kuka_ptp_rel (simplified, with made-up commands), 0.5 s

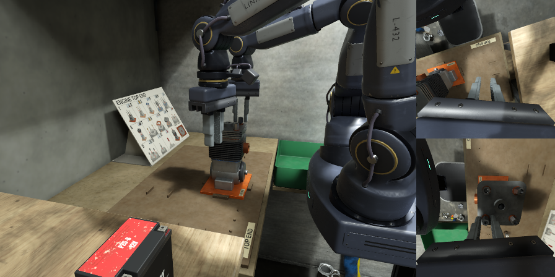R joints -80 58 -89 105 40 74 66, 395 -84 1037, 0 1 -100, 99 12 0, 21. L joints -36 15 -28 105 -15 65 -6, 406 189 1051, 0 0 -100, 37 93 0, 21. Torso joints 529. Base. Camera 242 742 1242, 29 -91 -31, -95 -30 -1

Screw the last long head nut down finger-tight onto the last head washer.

R: PTP_REL {A1 2.83, A2 -13.05, A3 13.22, A4 -0.31, A5 -14.64, A6 -7.44, A7 -46.50}
